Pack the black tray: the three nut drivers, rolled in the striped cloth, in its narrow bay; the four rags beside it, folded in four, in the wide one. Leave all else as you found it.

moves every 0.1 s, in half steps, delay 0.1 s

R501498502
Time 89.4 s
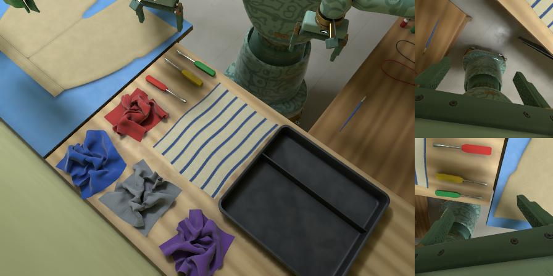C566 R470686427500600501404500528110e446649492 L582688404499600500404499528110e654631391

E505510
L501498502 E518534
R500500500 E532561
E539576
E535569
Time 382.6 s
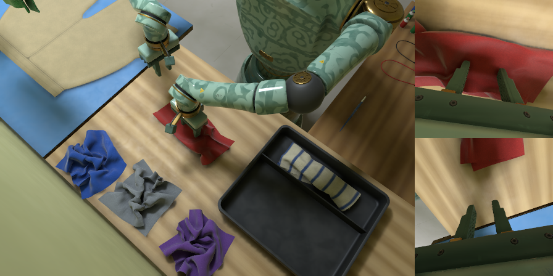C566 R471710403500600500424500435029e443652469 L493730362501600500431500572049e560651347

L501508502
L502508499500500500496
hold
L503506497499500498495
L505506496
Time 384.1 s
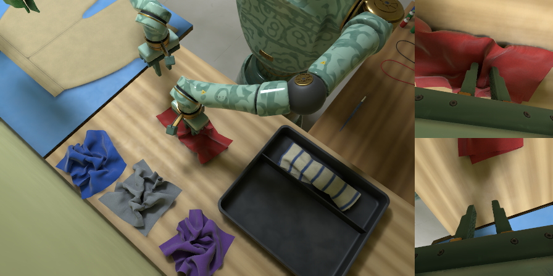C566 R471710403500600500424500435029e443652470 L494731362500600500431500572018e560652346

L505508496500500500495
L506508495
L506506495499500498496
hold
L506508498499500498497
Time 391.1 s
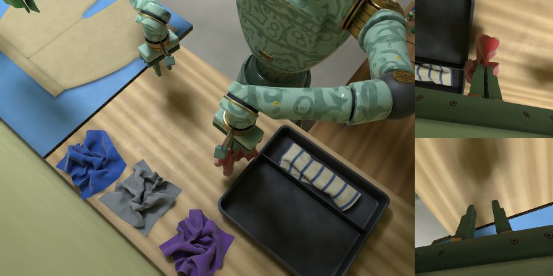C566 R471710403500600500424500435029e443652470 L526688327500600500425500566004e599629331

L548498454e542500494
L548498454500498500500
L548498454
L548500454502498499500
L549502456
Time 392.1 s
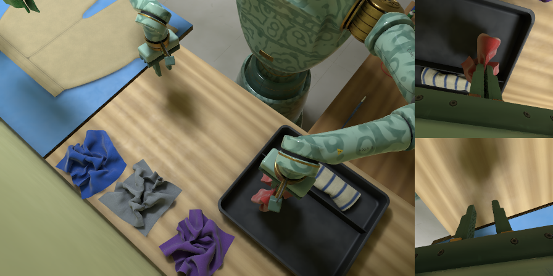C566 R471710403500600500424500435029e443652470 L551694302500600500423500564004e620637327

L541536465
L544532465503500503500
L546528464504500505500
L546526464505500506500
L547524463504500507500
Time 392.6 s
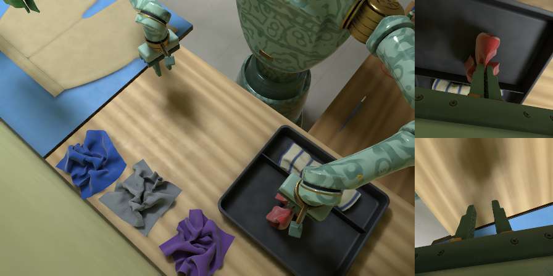C566 R471710403500600500424500435029e443652470 L562703293498600502423497564004e626643327

L546524464504500507500
L544528465506500508500
L543532467508498509500
L541534468510498512500
L540536469512500514500
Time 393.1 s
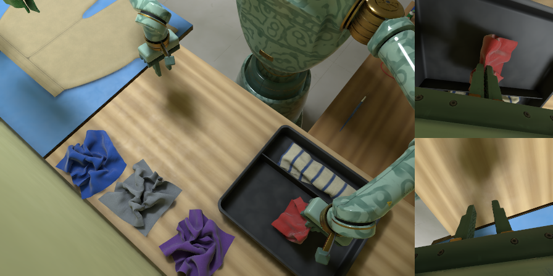C566 R471710403500600500424500435029e443652470 L574711283491599508424488564004e632649328

L538536471509500514500
L535536473507500512500
L529534476509500511500
L521526482506500508500
L515518490504500505500
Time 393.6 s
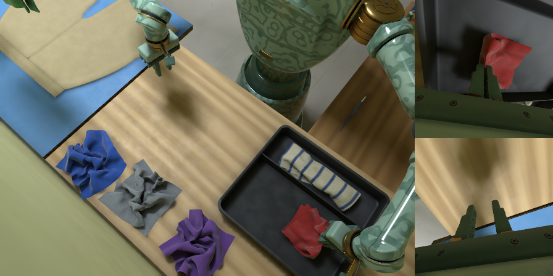C566 R471710403500600500424500435029e443652470 L584721275479596518426472562004e631657327

L507508496
hold
hold
hold
L502500499503500503500
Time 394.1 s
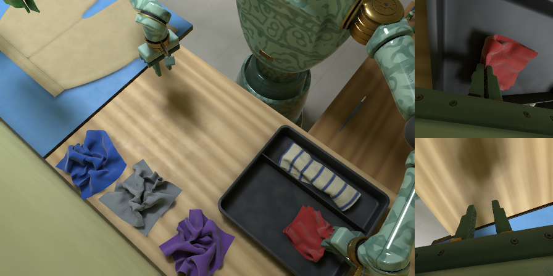C566 R471710403500600500424500435029e443652470 L586724273477595520427470561004e629659327

L505504496
L505510493504500505500
L505512493505500506500
L506512492502500506500
L505510493502500506500
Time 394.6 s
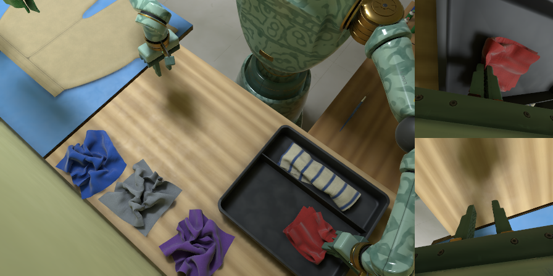C566 R471710403500600500424500435029e443652470 L587726271473594523428465560004e625661326

L503506495
L503506497501500502500
hold
hold
hold
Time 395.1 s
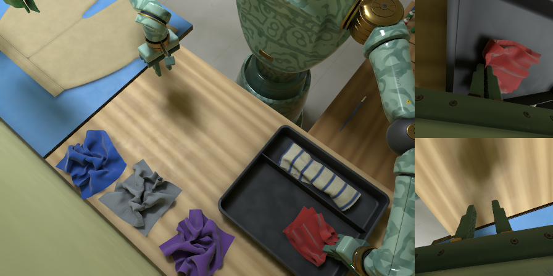C566 R471710403500600500424500435029e443652470 L588728270471593524429462560004e621664326

L500498500498500494510
L498498501493500488517e524494503
L500492503486500483500
L500484503482500481500
L500472503487500485500
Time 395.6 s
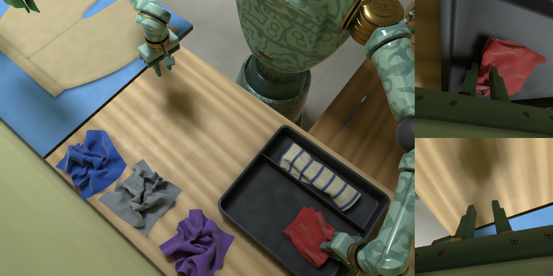C566 R471710403500600500424500435029e443652469 L588727270482597515425477562021e628660327

L501462504490500488500
L501458504491500489500
L499456508492500491503
L498456510494500492500
L497460513495500494504
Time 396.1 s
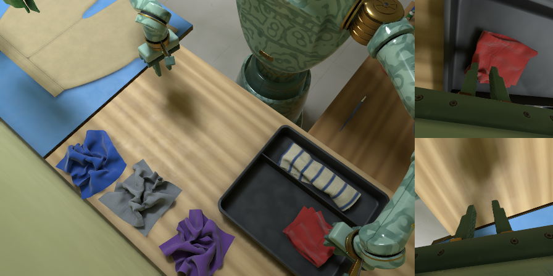C566 R471710403500600500424500435029e443652469 L588717272492599507424489564024e632655328

L497462515495500494500
L497460518495500491500
L497462518495500491500
L497468518495500494500
L499476514497500497500
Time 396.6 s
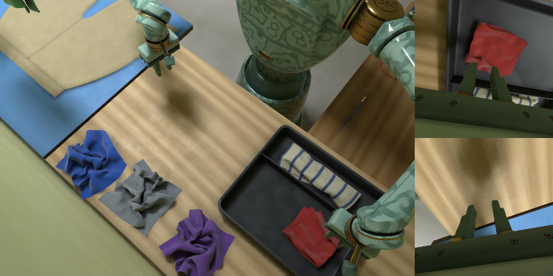C566 R471710403500600500424500435029e443652469 L586706276498600501423498564025e636650329

L499484508499500498500
hold
L500498503
hold
hold
R498498491498500501500 L486492509497508500503
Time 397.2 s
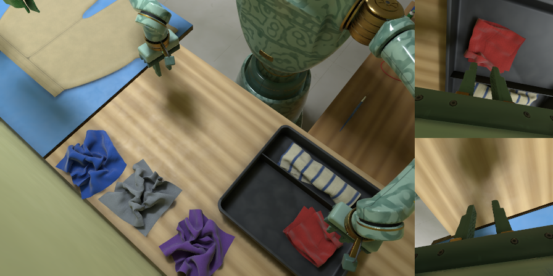C566 R471710403500600500424500435029e443652469 L586704278500600500423500564025e637649329

R497496481497498503503 L471488519496518501500
R496494470495496504500 L457484526496524501500
R495492460495496507500 L446484532494530502500
R495492457494496508500 L439484533491532502500
R495494457492496506500 L439488530493532501503e478488495
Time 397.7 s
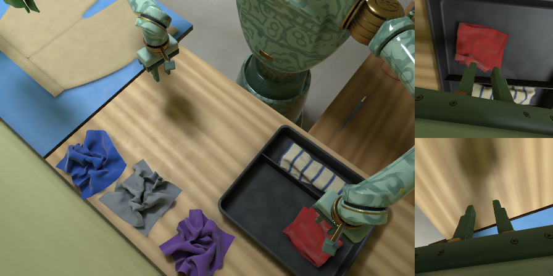C566 R470709396497600497425496434032e444652464 L577700283499600496436502577028e636648329

R494496455492494506500 L436490530494532502500
R493496454492494506503 L434490530493532504500
R491494452492496506500 L434492530493532504500
R491496452492496506500 L432494528493532504500
R491498452492496506500 L431496527494532502500
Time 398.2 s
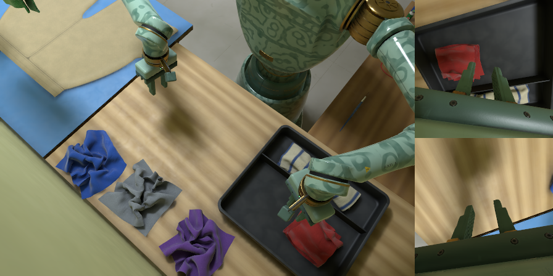C566 R468708383491599491429487431035e447653456 L559698291494599490462508592031e628646327

R490498451492494506500e513516468 L431498527493532501503
R492498450492494506500 L428498526491534502500
R492500450492496506500 L428498526493534504500
R490500448492496506500 L428498526491532502500
R489500447492496506503 L427502525490530501500
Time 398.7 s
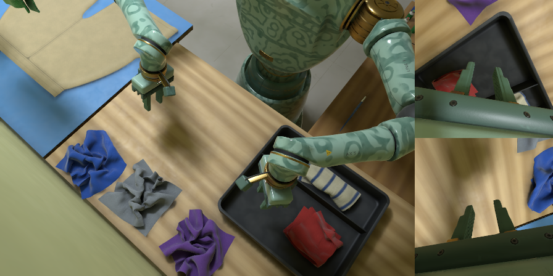C566 R465708369486598484433479429035e450656447 L539697299489598485493514599034e615647326

R487504448492498506500 L424508522487530500500
R489510447494500505500 L423516520487530500503
R488516445494500505500 L420526517487530500500
R485520442492498506500 L416532515486530499500
R487524441492498506500 L415538514486532499500
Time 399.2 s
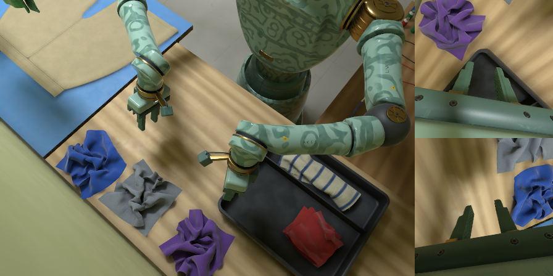C566 R461711352480596478436471429038e458661434 L515702305484596478524526593037e594652328

R487528441492498506500 L414542515487532500500e428526524
R485530439492500506500 L414546512487530500500
R485530442492500506503 L414546510484528500503
R486530446494498505500 L420548507487526500500
R487528451493498504500 L430542507490524501500
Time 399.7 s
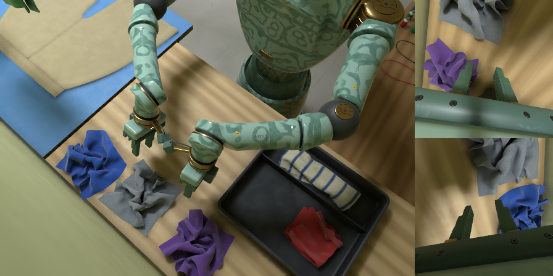C566 R457718337476593473439464429041e468665424 L493713308478593472548535580037e577658334

R492520462 L447532505490518501500
R495512475497500503500 L466520503493510501500
R497506487 L483508501496506501500
hold
R501498502498500501500 L502498499
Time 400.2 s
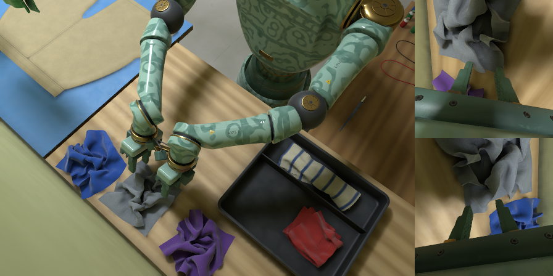C566 R454723328474592470441460430041e479667416 L480721309474592469560540569040e565664343

hold
hold
R500498500
hold
hold
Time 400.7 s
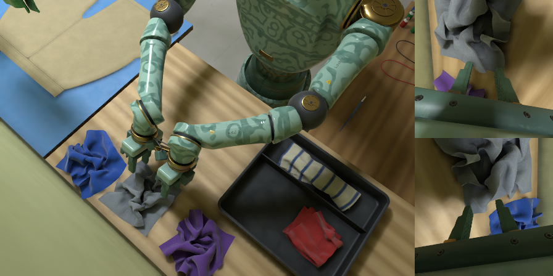C566 R454723328474592470441460430041e479667417 L480721309474591469559540569040e565664343

hold
R500502500 L500504500
R500508500 L500508500
R498512501 L497512500
R497514500 L496516498501498502500
R499514498 L497516500
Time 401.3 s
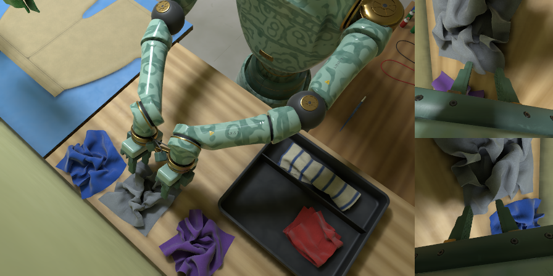C566 R454725328474592470441460430041e480668416 L480724309474592469559540570040e564666344

R499514498497500500500 L497514500
R499510498 L497510500
R498506501 L500506500
R500502500500500500497
hold
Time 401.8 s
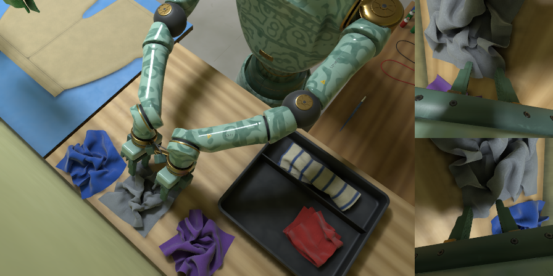C566 R453728328474591468441459430041e481669416 L479727308474591469559540570040e563667345

hold
hold
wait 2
R500500500500500500503 L498500501
R500502500 L497502500
hold
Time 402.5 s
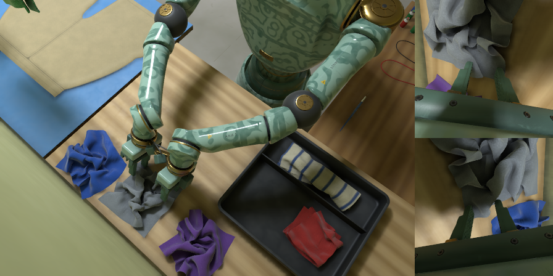C566 R453728328474591469441459430041e481669415 L479727308474591469559540570040e562667346

L500502500
R500504500 L500502500
R503504503 L501502502
R506504510 L508504506
R511506519502500499500 L514504514502500499500
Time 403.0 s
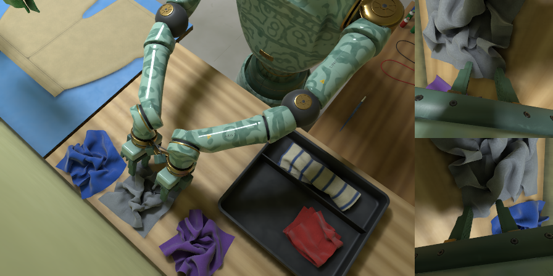C566 R454728328474591469441459430040e479669417 L479728309474591469559540570039e563668345

R517508530504500499500 L522508520505500496500
R520512536506500498500 L526510525505500496500
R519514539505500496500 L529512528503500495500
R519516541506500495500 L532516528503500495500
R520518543506500495500 L532518528506500495500
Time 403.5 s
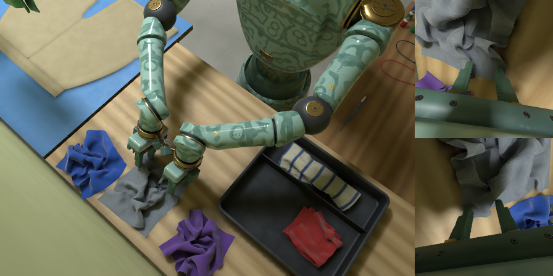C566 R458729335475592471440462429040e472671423 L485728314476593471560538571039e569668341

R519520544507500496500 L533518530506500495500
R516522544507500496500 L533520530505500493500
R515522545506500495500 L533520530505500493500
R514522548508500494500 L531520531508500494500
R514522548509500495500 L533520530508500494500
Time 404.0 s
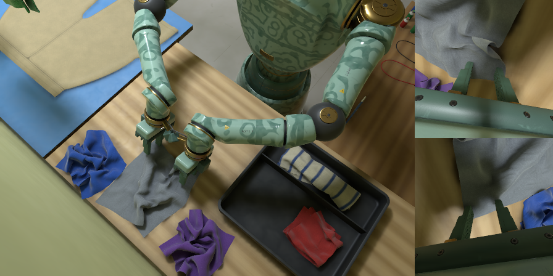C566 R463730346479594475439467428039e464672431 L493728322479595475561533573038e576667336

R511520548507498496500 L533520530505500493500
R510520549507498496500 L533520530505500493500
R507520552507500496500 L533518530508500494500
R506518550507500496500 L533518530506500495500
R505518546507500496500 L530516527505500493500
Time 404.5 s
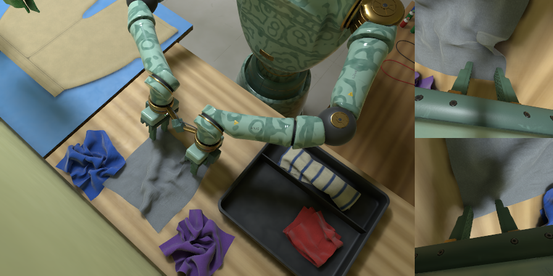C566 R467730360484597480438474426039e456672441 L502729331483597481562525574038e583667333

R505516543505500496500 L526516525
R501516533505500496500 L521514519503500497500
R499514524504500499500 L516512513503500497500
L508512506
hold
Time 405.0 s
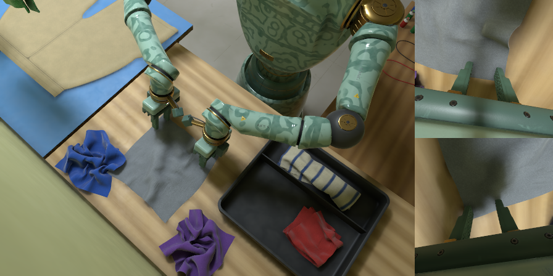C566 R468731368487598484437479425040e454672445 L507729335486598484562521575039e585666332

R498512504
hold
L501512502500500497500
R498510504505500496500 L504510502505500496500
R500508506509500492500 L505508503508498494500
R501506507514500491500 L506506500512496490500
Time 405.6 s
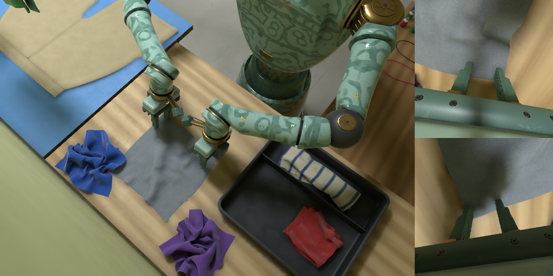C566 R468731369488598485437481425040e454672445 L507729336488598486563519576039e585666332

R502506506515500490500 L507504502515496487500
R502506506514500488500 L505506503514494488500
R505508506512500490500 L504506505512494490500
R504508505509500492497 L504506505509496492500
R503506503 L503506503505496496500
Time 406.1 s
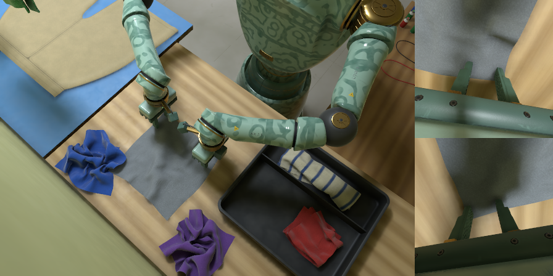C566 R469732370499600499435498424040e456671441 L509731337499600499560501580039e581666334

R501506502502500499500
hold
hold
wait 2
R501506502500500500503
hold
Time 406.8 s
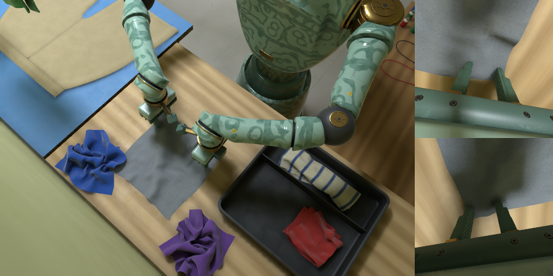C566 R469732370500600500435500424038e456671441 L509731337500600500559500581039e580666334

hold
R501506502500500500497
L501506502
hold
R498508501500500500496 L501506502500500500495
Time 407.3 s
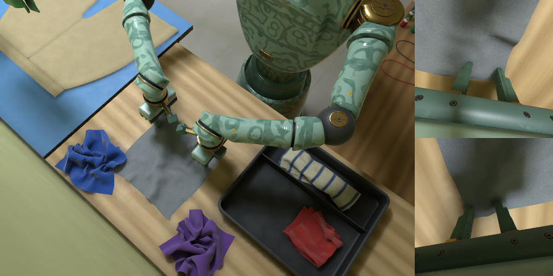C566 R469732370500600500435500424037e456671441 L509731337500600500559500581039e580666334

hold
R497506500500500500495 L499504498499500498495
hold
R496506498500500500495 L497506497500500500495
hold
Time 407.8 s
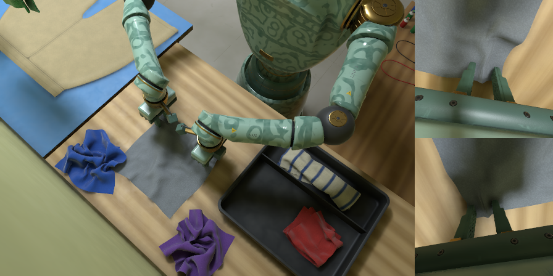C566 R469732370500600500436500424024e456671441 L508731337501600500559500581025e580666334

R497508497501500502495 L499506496500500500496
hold
R497506497500500500496 L499504496500500500495
hold
R497506500500500500495 L497506497500500500495
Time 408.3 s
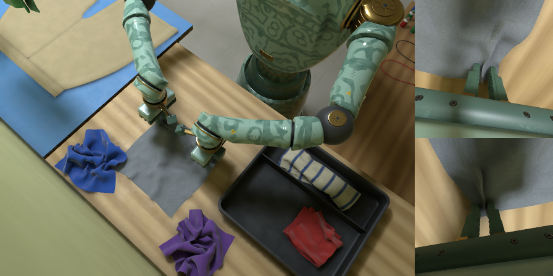C566 R468732369500600500436500423015e457671440 L508731336500600501559499581016e579666334

R497508500 L497506497
R497506497500500500497 L497504497499500498497
R497508497
R497508497500500500495 L499506496498500501495
L499506496
